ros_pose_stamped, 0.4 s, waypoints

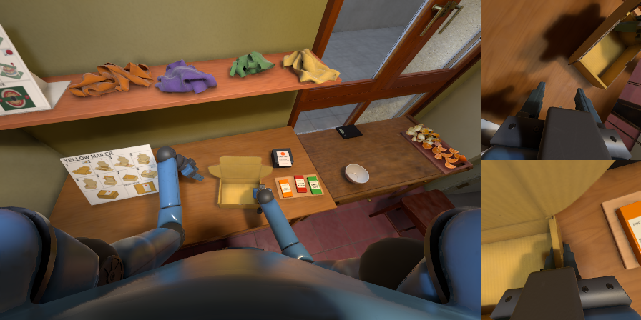R 484 -115 26, 53 -1 -85, -1 -100 0, 13. L 518 225 164, 11 -38 -92, -83 -54 12, 60. Base. Head 0 56. Camera 100 1 913, 56 0 -83, 0 -100 0
right_pose: {position: {x: 0.4839, y: -0.1153, z: 0.0263}, orientation: {x: 0.961, y: -0.005, z: 0.278, w: 0.002}}
right_gripper: {position: 0.0129}
left_pose: {position: {x: 0.5178, y: 0.2252, z: 0.1638}, orientation: {x: 0.866, y: -0.457, z: 0.141, w: 0.145}}
left_gripper: {position: 0.0602}
base: {forward: 0.0000, left: 0.0000, turn_left: 0.000}
head: {pan: -0.001, tilt: 0.977}

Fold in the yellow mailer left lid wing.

right_pose: {position: {x: 0.4845, y: -0.1160, z: 0.0222}, orientation: {x: 0.959, y: 0.001, z: 0.283, w: -0.002}}
right_gripper: {position: 0.0003}
left_pose: {position: {x: 0.5877, y: 0.2133, z: 0.1592}, orientation: {x: 0.750, y: -0.578, z: 0.225, w: 0.229}}
base: {forward: 0.0000, left: -0.0004, turn_left: 0.000}
head: {pan: 0.002, tilt: 0.977}
